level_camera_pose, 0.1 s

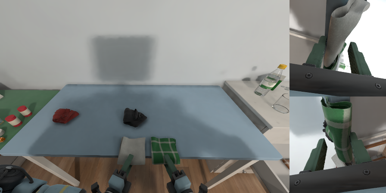R 97 533 187, -34 17 93, 6 99 -16, 42. L -64 533 189, 35 18 92, 6 -98 17, 40. Base. Head 0 40. Camera 1338, 0 64 77, 100 0 0
R524633297466517593506599484042 L484633297535518592506402517040 B500500500 E500500

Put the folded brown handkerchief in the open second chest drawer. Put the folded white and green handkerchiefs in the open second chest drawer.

hold
